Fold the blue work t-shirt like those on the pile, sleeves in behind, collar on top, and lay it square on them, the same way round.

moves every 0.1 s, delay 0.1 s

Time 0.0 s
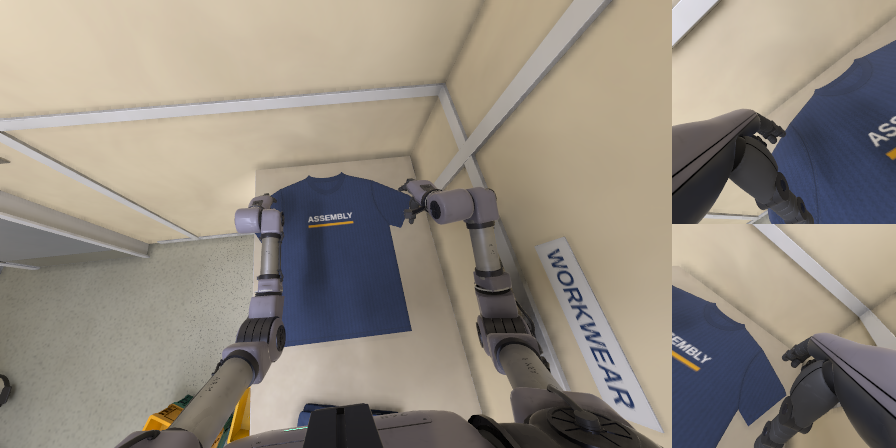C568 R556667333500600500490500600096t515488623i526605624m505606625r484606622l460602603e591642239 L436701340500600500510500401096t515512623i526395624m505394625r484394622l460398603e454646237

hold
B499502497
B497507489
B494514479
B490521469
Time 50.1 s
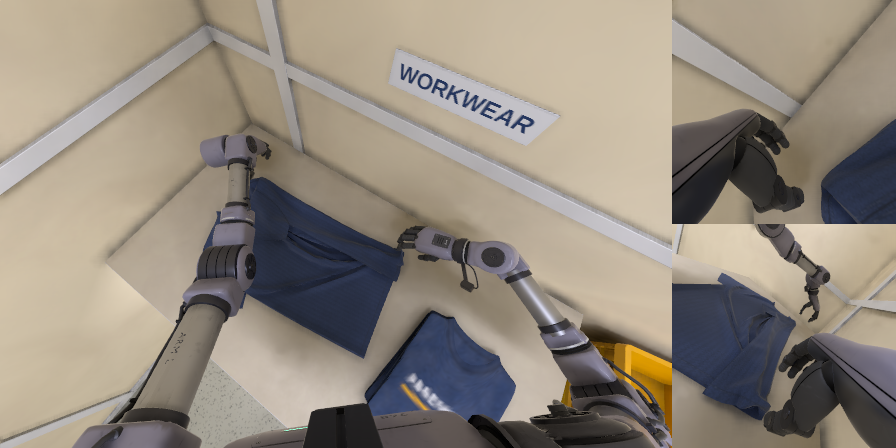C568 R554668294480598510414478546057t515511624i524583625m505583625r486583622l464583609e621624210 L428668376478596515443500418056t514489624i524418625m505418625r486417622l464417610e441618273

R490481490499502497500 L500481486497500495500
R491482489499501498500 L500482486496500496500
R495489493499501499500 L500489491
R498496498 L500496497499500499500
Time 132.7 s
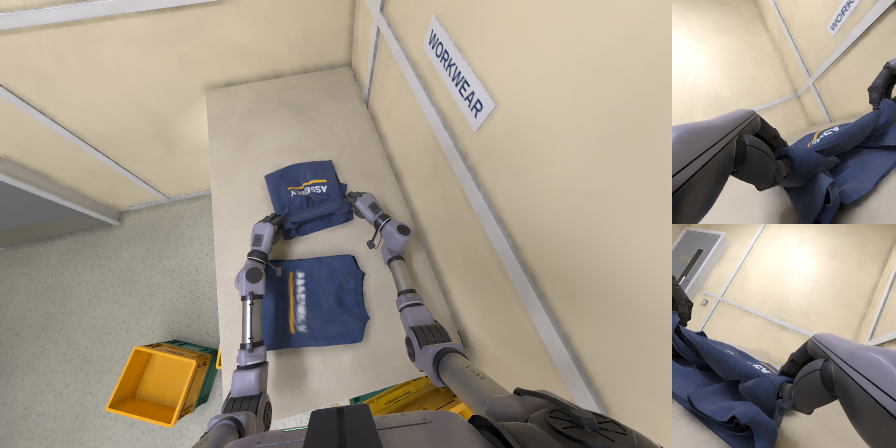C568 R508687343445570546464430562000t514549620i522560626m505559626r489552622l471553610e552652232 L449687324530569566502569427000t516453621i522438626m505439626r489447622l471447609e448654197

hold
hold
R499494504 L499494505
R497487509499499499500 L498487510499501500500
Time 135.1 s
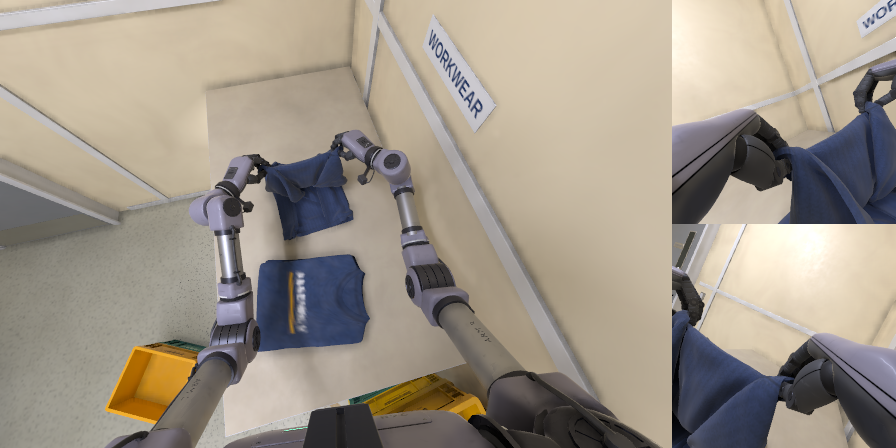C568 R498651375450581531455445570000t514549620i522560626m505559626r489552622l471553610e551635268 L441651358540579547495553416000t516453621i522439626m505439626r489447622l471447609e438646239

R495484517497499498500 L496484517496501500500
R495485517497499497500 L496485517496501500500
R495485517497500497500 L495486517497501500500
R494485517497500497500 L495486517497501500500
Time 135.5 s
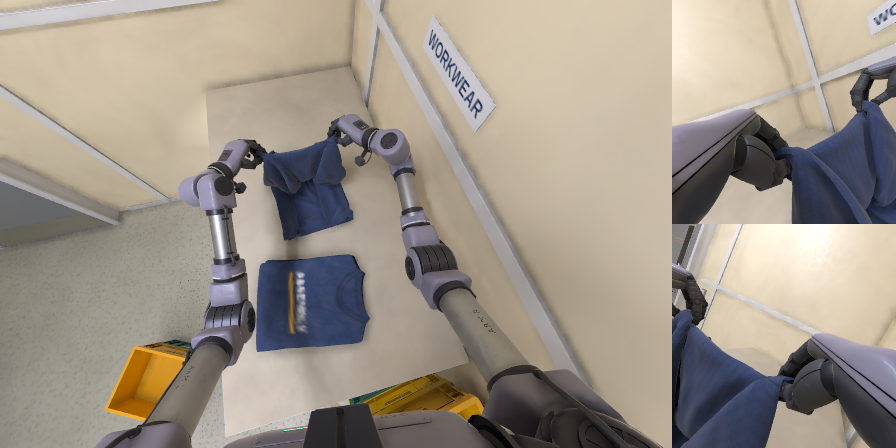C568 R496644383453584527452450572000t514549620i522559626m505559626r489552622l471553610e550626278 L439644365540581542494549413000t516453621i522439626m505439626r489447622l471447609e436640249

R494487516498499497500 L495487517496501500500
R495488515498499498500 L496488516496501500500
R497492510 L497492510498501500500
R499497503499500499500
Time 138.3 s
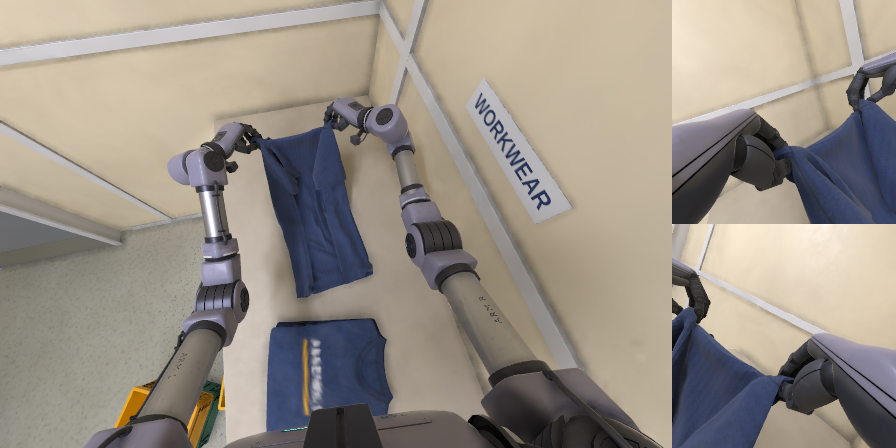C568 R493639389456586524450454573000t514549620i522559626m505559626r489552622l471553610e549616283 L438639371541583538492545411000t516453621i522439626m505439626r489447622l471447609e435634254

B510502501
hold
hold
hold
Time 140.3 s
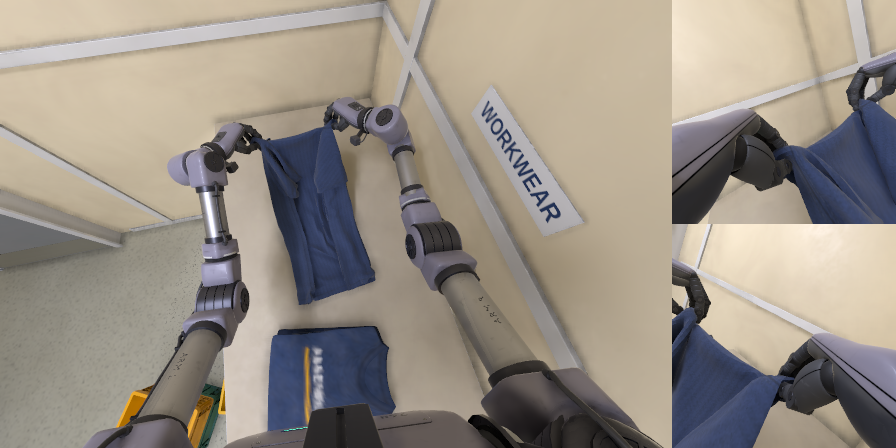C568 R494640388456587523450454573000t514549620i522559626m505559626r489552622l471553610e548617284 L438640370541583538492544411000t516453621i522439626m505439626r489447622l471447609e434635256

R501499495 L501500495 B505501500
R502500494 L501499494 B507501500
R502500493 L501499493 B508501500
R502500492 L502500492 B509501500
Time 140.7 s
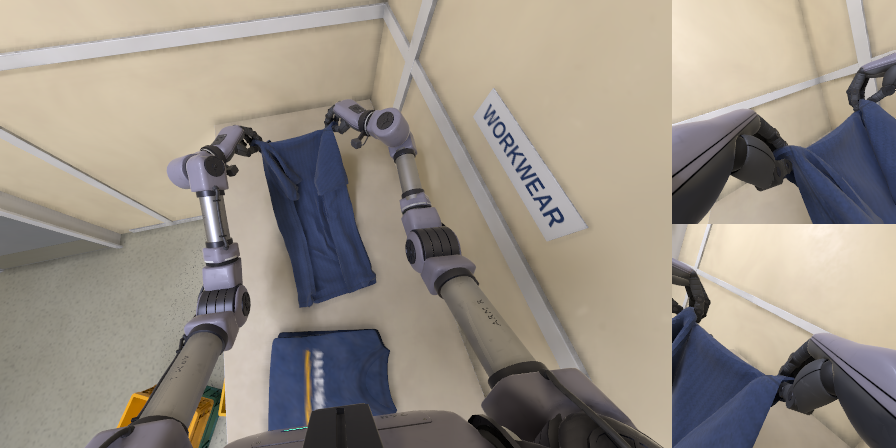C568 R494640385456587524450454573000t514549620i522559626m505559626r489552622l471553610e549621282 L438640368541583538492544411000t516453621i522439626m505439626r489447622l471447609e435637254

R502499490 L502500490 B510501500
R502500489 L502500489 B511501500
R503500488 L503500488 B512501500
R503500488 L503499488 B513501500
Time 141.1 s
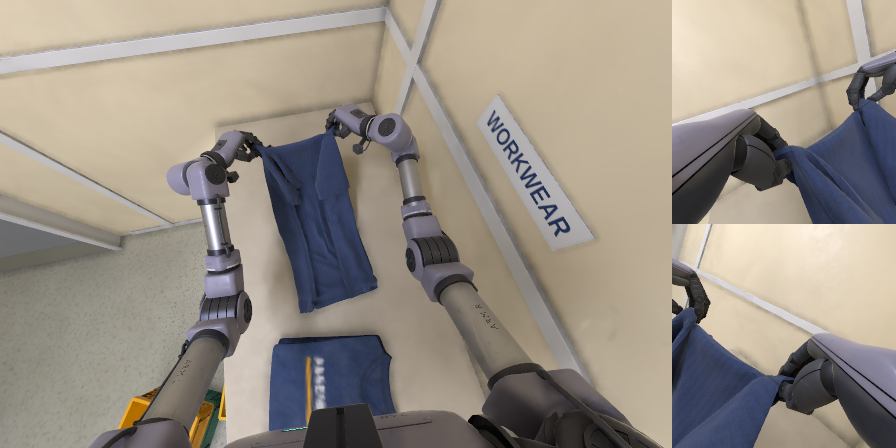C568 R495640381456587524450454573000t514549620i522559626m505559626r489552622l471553610e550624278 L439640363541583538492544411000t516453621i522439626m505439626r489447622l471447609e435639250

R503500488 L503500487 B513501500
R503500486 L503500486 B514502500
R503500485 L503500485 B515502500
R502500485 L503500485 B515501500
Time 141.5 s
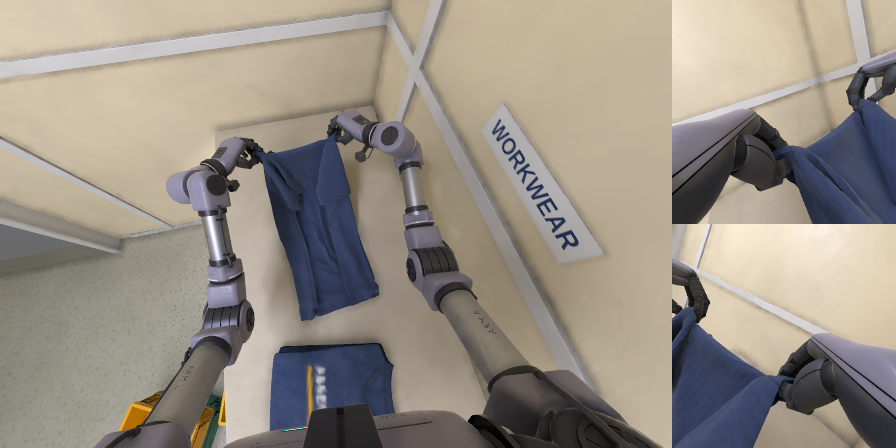C568 R497640375456587524450454573000t514549620i522559626m505559626r489552622l471553610e551629274 L441640357541583538492545411000t516453621i522439626m505439626r489447622l471447609e436642245

R503500485 L503500485 B515501500
R504500484 L504500484 B516502499
R503500484 L503500484 B517502499
R503499484 L503500485 B517502500
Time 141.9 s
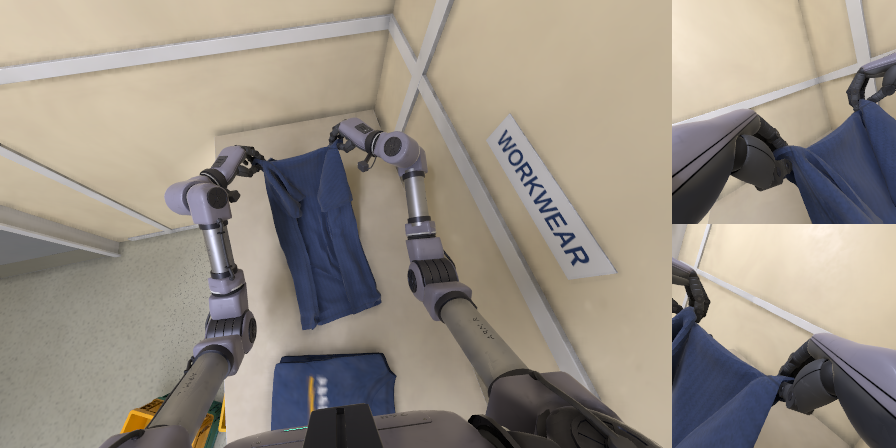C568 R498640368456587524450454573000t514549620i522559626m505559626r489552622l471553610e553634268 L442640350541583538492545411000t516453621i522439626m505439626r489447622l471447609e437645240

R504500484 L504500484 B516501500
R504501484 L504500483 B516501500
R504500484 L504500484 B516502500
R503500484 L503500485 B517502500
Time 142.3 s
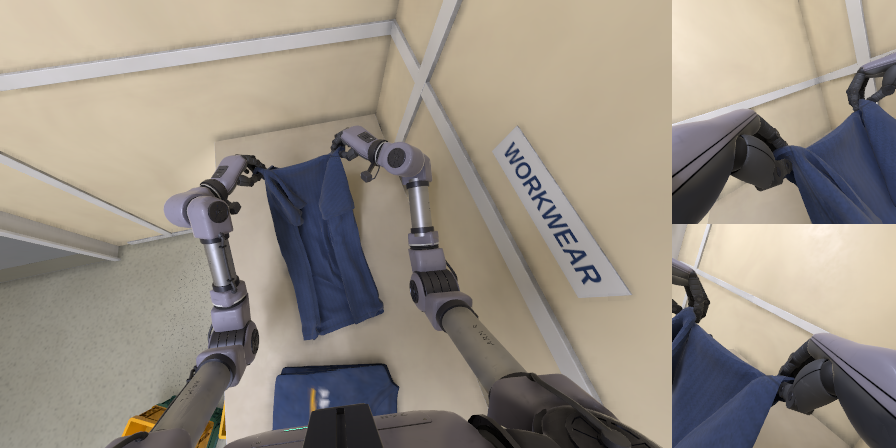C568 R500640360456587524450454573000t514549620i522559626m505559626r489552622l471553610e555640262 L444640342541583538493545411000t516453621i522439626m505439626r489447622l471447609e438648233

R502500485 L503500485 B516502500
R504500485 L504500485 B515501500
R504500485 L503500485 B514501500
R503500486 L503500486 B514502500
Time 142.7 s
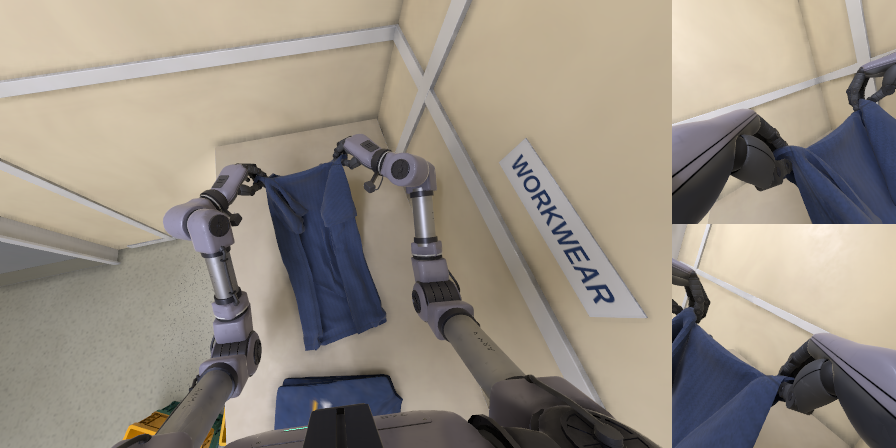C568 R501640354456587524450454573000t514549620i522559626m505559626r489552622l471553610e556642257 L445640336541583538492545411000t516453621i522439626m505439626r489447622l471447609e440650228

R502500487 L502500487 B514502500
R502500488 L502500488 B513501500
R503500489 L503500489 B512501500
R503500490 L503500489 B511501500
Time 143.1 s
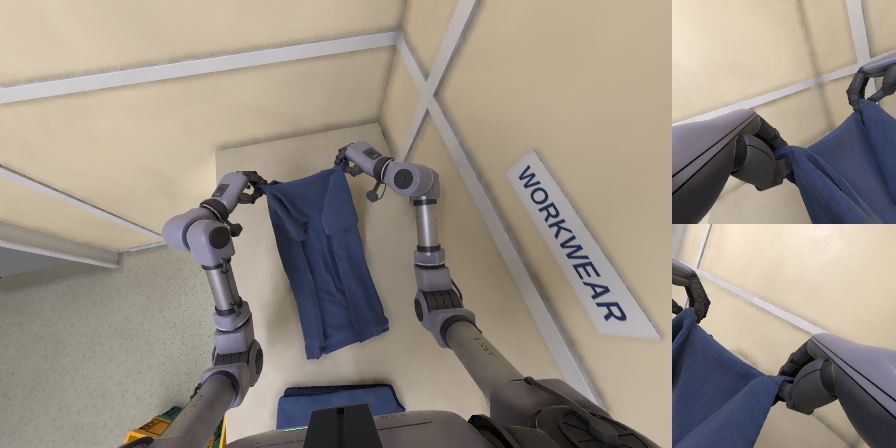C568 R502639348456586524450454573000t514549620i522559626m505559626r489552622l471553610e558645253 L446640331541583538492545411000t516453621i522439626m505439626r489447622l471447609e441652223

R502500490 L501500490 B510501500
R502500491 L502499492 B509501500
R502500493 L502500493 B507501500
R501500494 L501500494 B506501500
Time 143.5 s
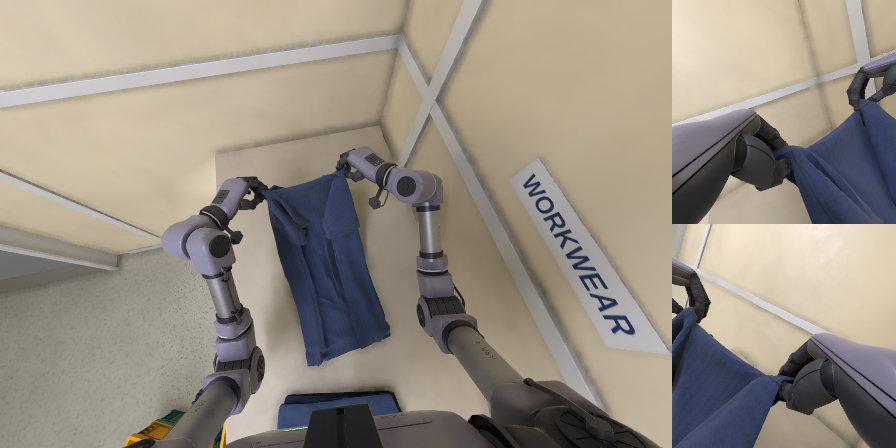C568 R503640344456587524450454573000t514549620i522559626m505559626r489552622l471553610e559646249 L447640326541583538492544411000t516453621i522439626m505439626r489447622l471447609e442652220

R500500495 L501500495 B505500500
R501500496 L501500496 B504500500
L501500497 B503500500
R500500498
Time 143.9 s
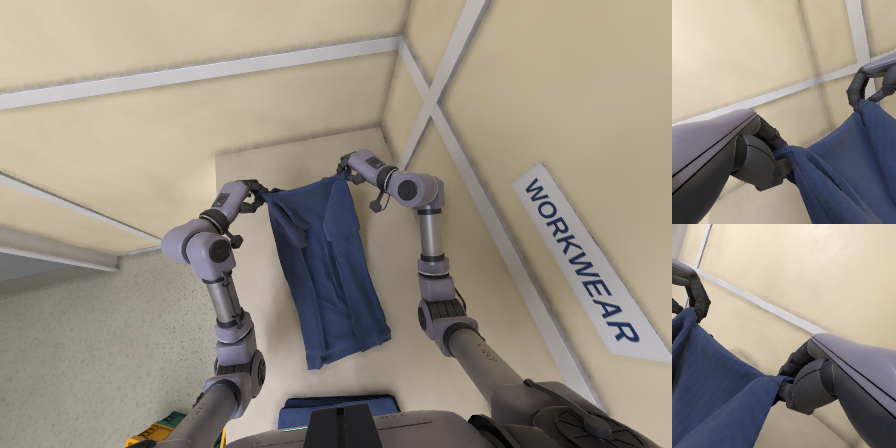C568 R503640342456587524450454573000t514549620i522559626m505559626r489552622l471553610e560647248 L447640324541583538492545411000t516453621i522439626m505439626r489447622l471447609e442653218

L500500499
hold
hold
hold
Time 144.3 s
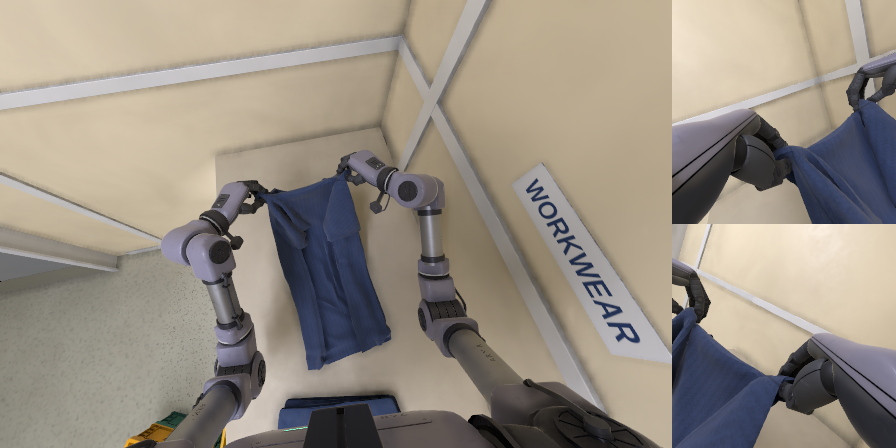C568 R503640342456587523450454573000t514549620i522559626m505559626r489552622l471553610e560647248 L447640324541583538492544411000t516453621i522439626m505439626r489447622l471447609e442653218

R500500500
hold
R499502502 L499502502
R497509508498500498500 L498509509498500502500
R495515513497500497500 L497515515496500503500
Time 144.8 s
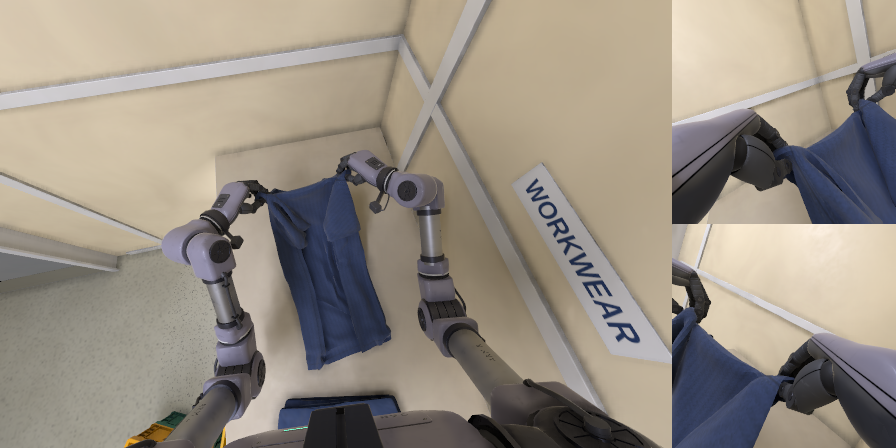C568 R503642343457587522449456574000t514549620i522559626m505559626r489552622l471553610e559647249 L447642326540584537492543410000t516453621i522439626m505439626r489447622l471447609e442653219

R495517516497500496500 L496517517496501503500
R496517515497500496500 L495517515496501503500
R495518514497500496500 L496518515496500504500
R495517514497500496500 L497517515496500504500
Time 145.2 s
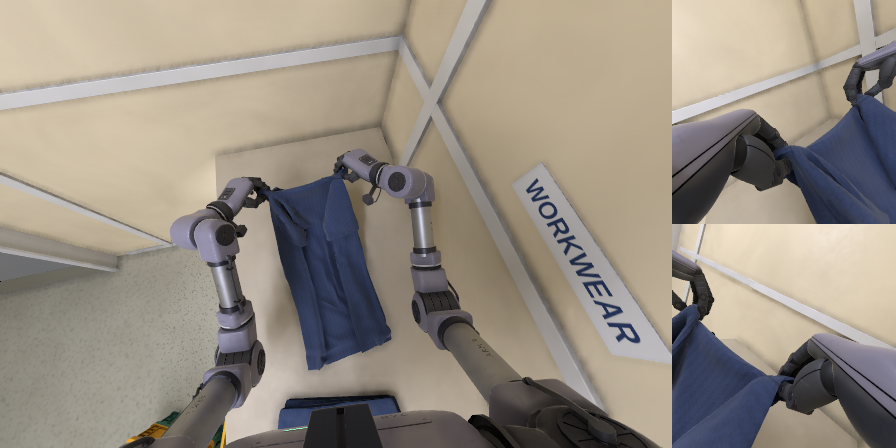C568 R501650350462591518447462576000t514549620i522559626m505559626r489552622l471553610e555645253 L445650332536588531489537408000t516453621i522439626m505439626r489447622l471447609e442651225

R496518513497500496500 L497517515496500503500
R496517513497500497500 L496517514496500503500
R495519513497500497500 L496518514496500504500
R495517513497500496500 L497518514496500504500
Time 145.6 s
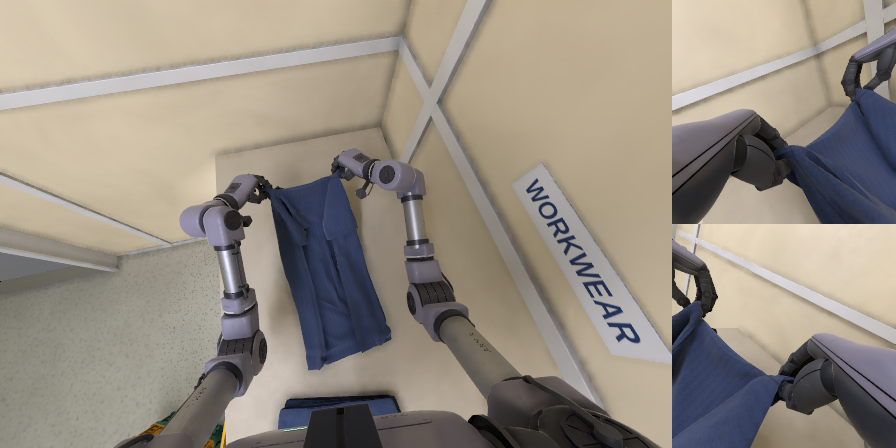C568 R499657354466593514445468577000t514549620i522559626m505559626r489552622l471553610e553643257 L444657338533591526487531406000t516453621i522439626m505439626r489447622l471447609e443650230

R496518512497500496500 L497518514496501504500
R496518512498500496500 L497518513496500504500
R496519512498500496500 L497518512497499504500
R496519512499500496500 L497519513497499504500
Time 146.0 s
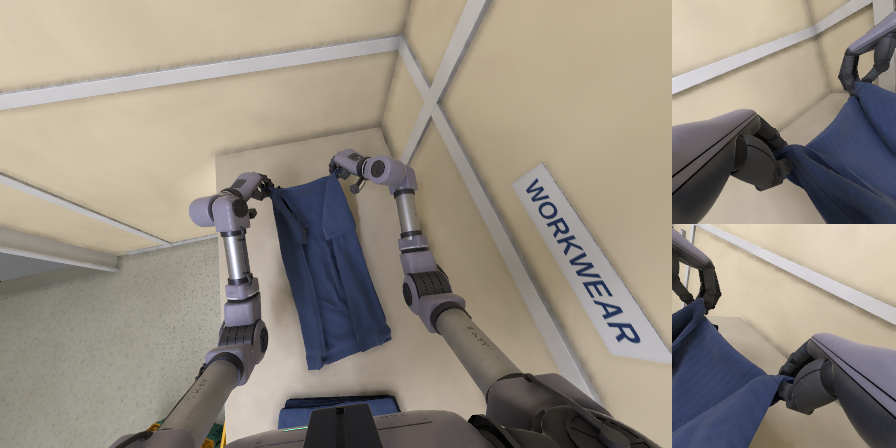C568 R497666360472596509443476578000t514550620i522559626m505559626r489552622l471553610e550638263 L442666344527594519485524404000t516453621i522439626m505439626r489447622l471447609e444647237

R495518512499500496500 L497519514497499505500
R495519513499500495500 L497520514497500505500
R496519513500500495500 L497519513498499505500
R496520511499500495500 L496519512498499505500
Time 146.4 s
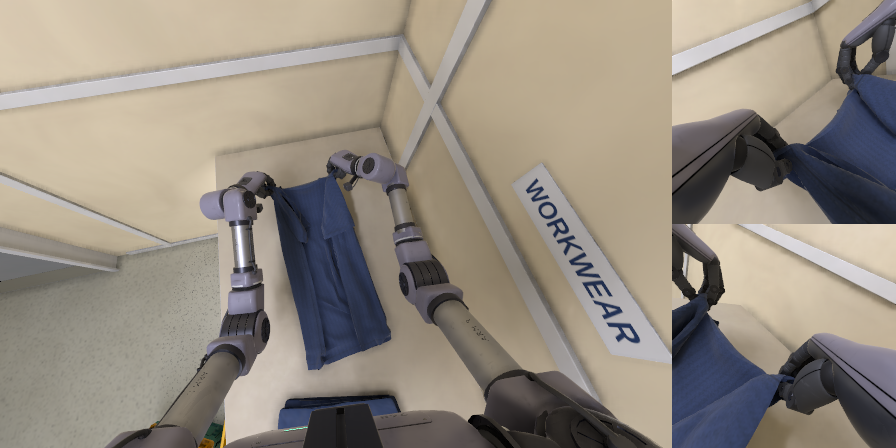C568 R496675366478597508441481578000t514550620i522559626m505559626r489552622l471553610e547634269 L440675350520597516485519403000t516453621i522439626m505439626r489447622l471447609e445645242

R496520510499500495500 L498520510497499505500
R496518509499500496500 L498518509497499505500
R497517506499500496500 L499517507498499505500
R499516504500499496500 L499516504498499505500
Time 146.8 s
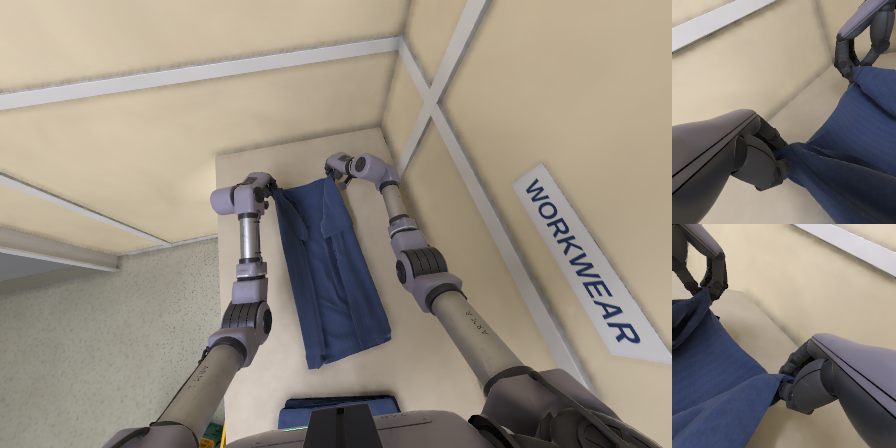C568 R494682369484599505440486579000t514550620i522560626m505559626r489552622l471553610e545629274 L439682353514598512485514402000t516453621i522439626m505439626r489447622l471447609e446643246

R499517502500500496500 L500517502498500505500
R500515501500500496500 L501515501498500504500
R500514500500500496500 L501514500498500503500
R499514500500500497500 L501514500498500503500
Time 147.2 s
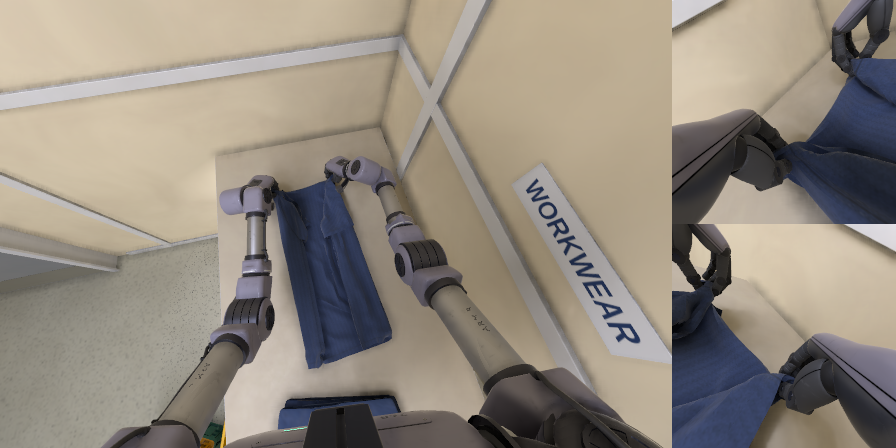C568 R494689370490599505438490578000t514550620i522560626m505559626r489552622l471553610e544626277 L439689354508599509484510402000t516453621i522439626m505439626r489447622l471447609e448641248

R499514499500500497500 L501514499499500503500
R500513499500500497500 L500513498499500504500
R500513498499500497500 L501513498498500504500
R500511498499500497500 L501510498498500503500
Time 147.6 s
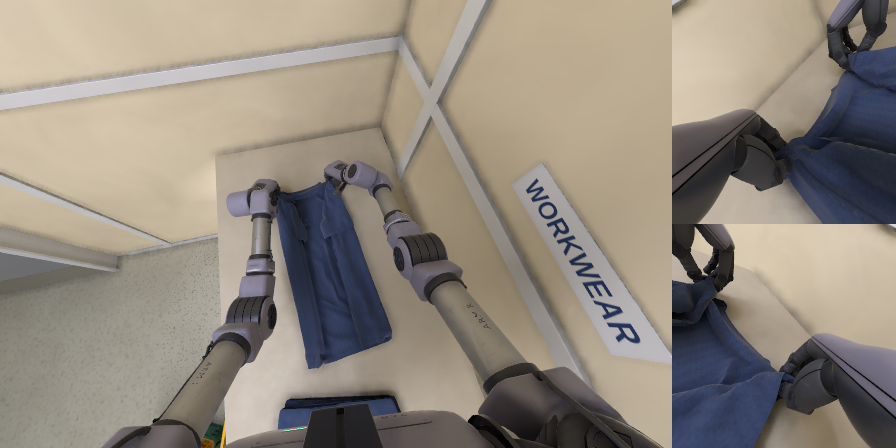C568 R494696369494600504438493578000t514550620i522560626m505559626r489552622l471553610e542622280 L439695353502600506484507402000t516453621i522439626m505439626r489447622l471447609e449641249

R500505499500500498500 L501506499
hold
L500501499
hold
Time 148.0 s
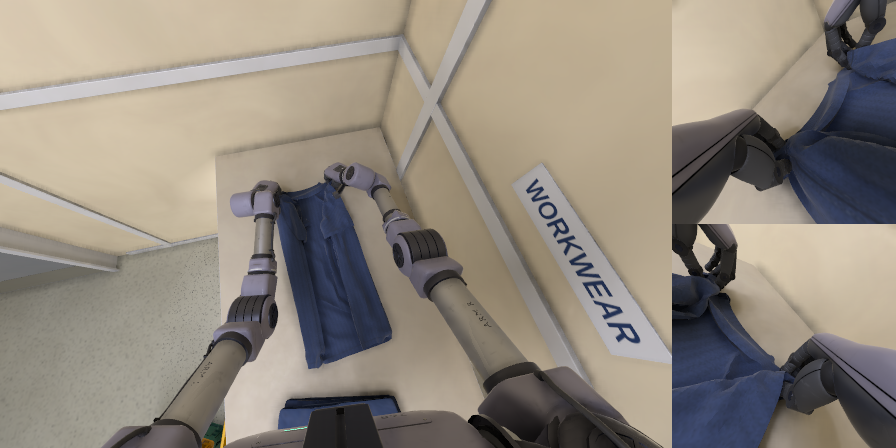C568 R494697369496600504438494578000t514550620i522560626m505559626r489552622l471553610e542620281 L440697353501600505484505402000t515453621i522439626m505439626r489447622l471447609e450640249

R500502500
R501503499 L500503499
R501503500t506528482m500486494 L500504500t505468480m500515493
R501504499t504518491i498481493m500489496r500501500l500502500 L500504500t503479489i498520492m500512495r500499500l500498500
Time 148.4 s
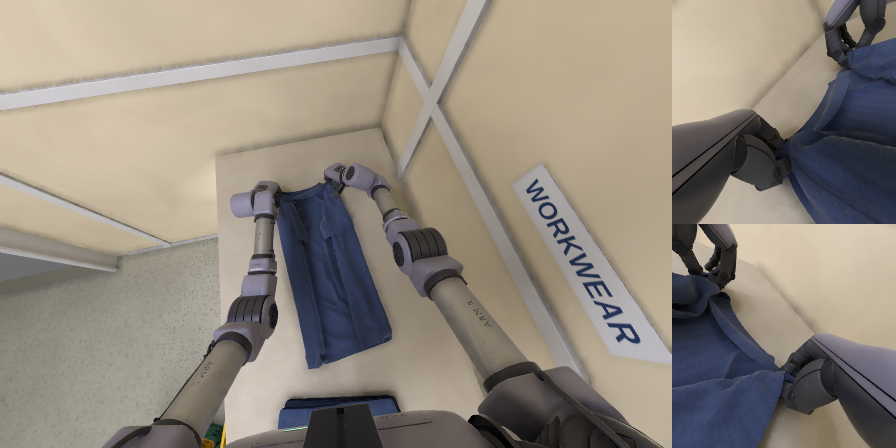C568 R494698369496600504438494578000t514550620i522560626m505559626r489552622l471553610e542620282 L440698353501600505483505402000t515453621i522439626m505439626r489447622l471447609e450640249

Rt502497501i499493497m500496498r500505500l499505500 Lt501500500i499509497m500505498r500495500l499495500
Rt501485504i500500499m500500499r499507499 Lt500512503i500502499m500501499r499493500l499495500
R500503499t501484504m500501499l499505500 L500502500t500514503l499494500
Rt500485504i500501500l499504500 Lt500513503m500501499
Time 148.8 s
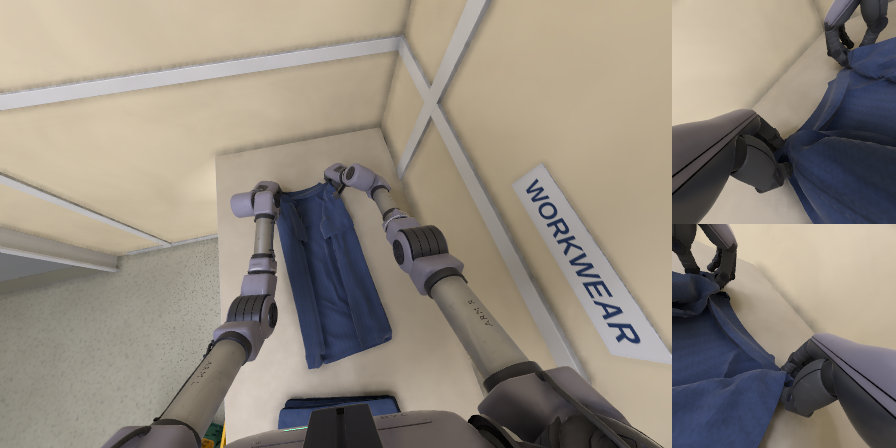C568 R494698369496600504438494578002t515541622i521559625m505558625r488558621l470558610e541618283 L440698354501600505483505402004t515459623i522440626m505440626r488442622l470442609e450640249

Rt500488503i500503501m500503501r500503500l499504500 Lt499512502i500499500m500499500r500498500l499497500
Rt500488502i500504501m500505501r500503500l499504500 Lt499512502i500497500m500497500r500497500l499497500
Rt500489501i500504500m500504501 L500503499t499511501m500498500
R501503497499500499500t500487500i501506500m500504500r500504500l499504500 L499503499499499500500t499513501i500496500m500496500r500496500l499496500
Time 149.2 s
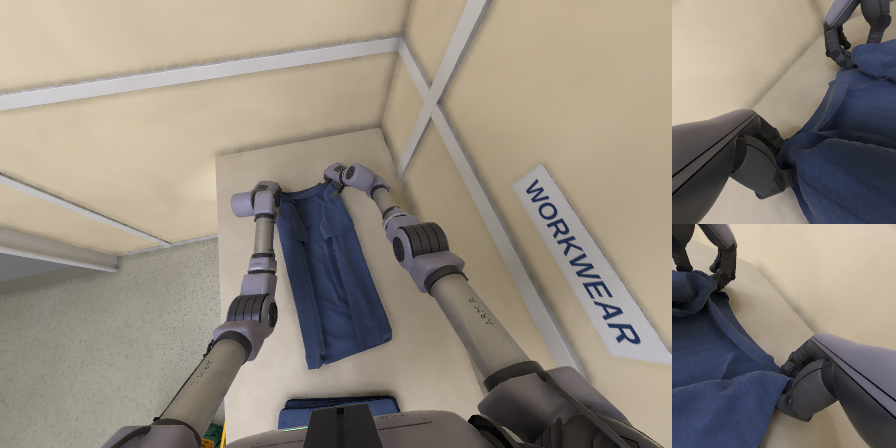C568 R494698370496600505438494578015t515532625i522562626m505562625r488562621l469563610e541617284 L440698354501600505483505402014t516467624i522439625m505439625r488438622l469437609e450640249

Rt500491500i500504500m500501500r500502500l500501500 Lm500498500r500498500l500498500
Rt500489500i501506500m500504500r500504500l499504500 L500503499t499514501i500495500m500495500r500495500l499495500
Rt499491500i501505500m500505500r500504500 L500503499499500500500t498511501i500497500m500497500r500497500l499497500
R501503498499501500500t499489500i501508500m500509500r499506500l499506500 Lt499513500i501495500m500494500r500495500l499495500
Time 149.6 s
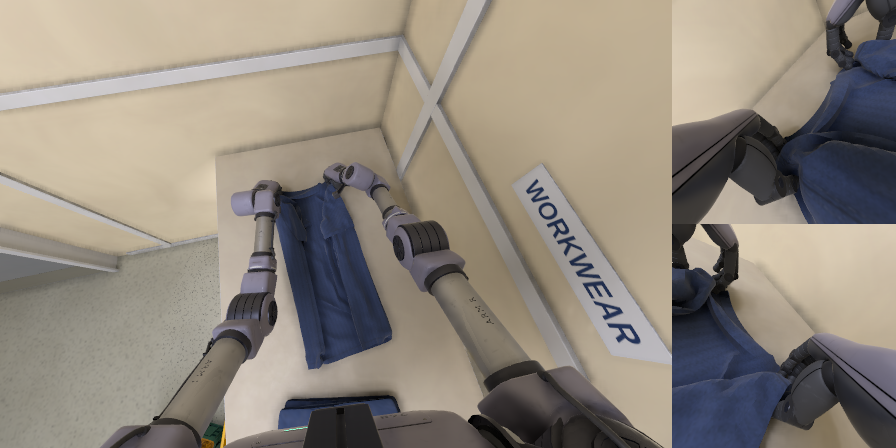C568 R494698369497600504438495578027t515524624i522567625m505565625r488565621l468566610e541616284 L439698354501600505484505401026t515475624i522434625m505434625r488434622l468433609e450639250

L499502499499499500500m500497500
Rt500489501i501508500m500509500r499506500l499506500 Lt499512500i501494500m500494500r499494500l499495500
R500502497499500499500t500490500i501507499m500505500r500505500l499505500 L500502499m500497500r500496500
Rt500489500i501508499r500505500l499505500 L500502500t499509500i501492500m500494500r499494500l499495500
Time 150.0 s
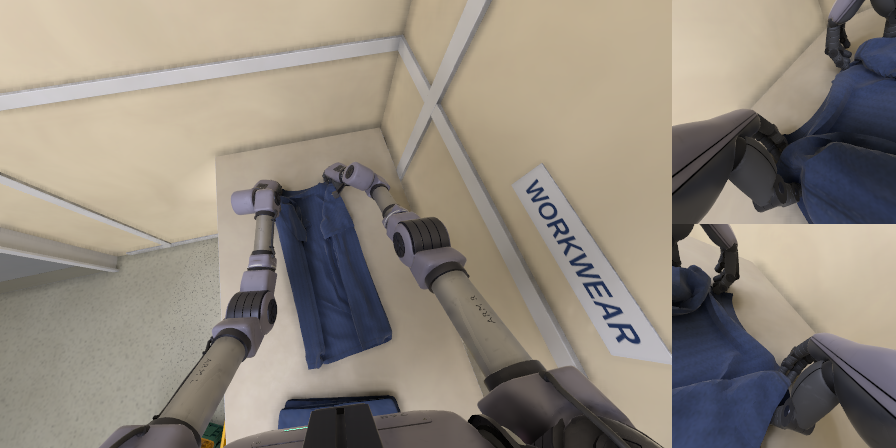C568 R495698370497600503439496579043t515518624i523576625m505575625r487572621l466573610e541614285 L439698355501600503485503401040t515484624i523429625m505429625r487428622l467428609e449639251

R501502498t500489500m500502500r500505500l499504500 L500502500499499500500i501493500l499496500
Rt500493500i500502501m500503500r500505500l499504500 Lt500509500i501491500m500494500r500495500l499495500
R501501499t500493500i500503501m500505500r499506500l499505500e501503498 Li501493500
R501501498499501499500t500496500i500503501l499504500e501506496 L499501499t500510500i501491500m500495500r500495500l499495500
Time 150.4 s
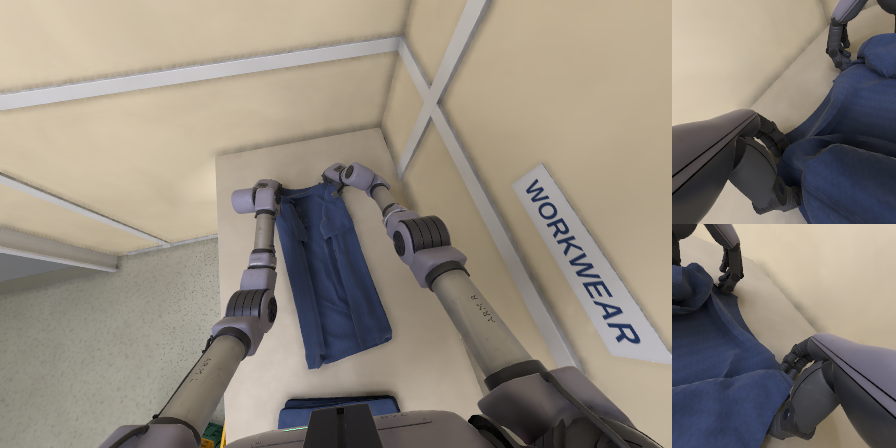C568 R495699369498600503439497579059t515506624i524581625m505579625r486579621l465579610e541613286 L439698355501600502486502401052t514488624i523420625m505422625r486422622l465422609e449638252

Rt500496499i501506500m500505500r500505500l499505500e501506496 Lt500508500
Rt500502500 L499502500499499501500t500509500i501493500m500495500r500495500l499496500
R500499500t500501500 L500501500l499497500
R500496500t501509501i500496500m500497500r500497500l501497500 L500497499i500497500
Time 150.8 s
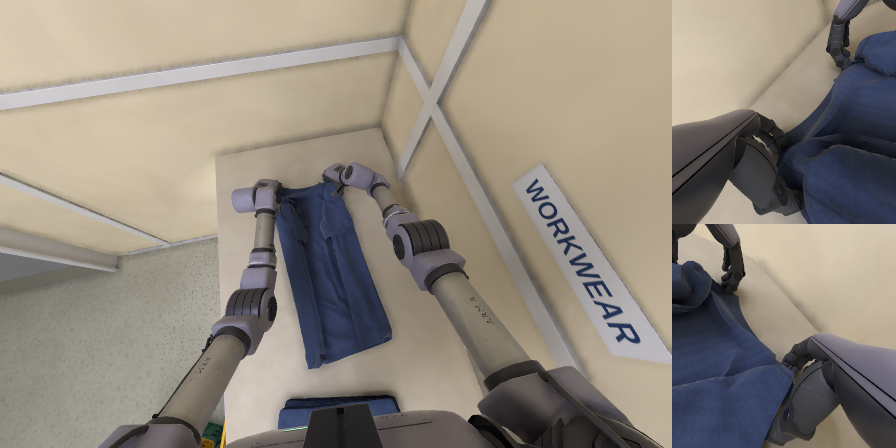C568 R495699369499600502439498579066t515504624i524585625m505584625r486584621l464584610e541615285 L439698355500600501487501401064t515494624i524412625m505417625r486417622l464417609e449638253

R500493500t501517500i499489500m500494500r501493500l501494500 L500493498t500498500i500501500m500501500r500501500l500501500
R501488499t501524498i499485499m500492499l501494500 L500487499t501481499i499509500m500505499r500505500l501505500
R501482500t501517498i499489499m500492499r501493500l501493500 L500482499t502464496i499518500m500509499
R501482498t500507499i499493499m500492499r501492500l502492500 L499481498t500501500i500501500m500498500r500498500l499497500
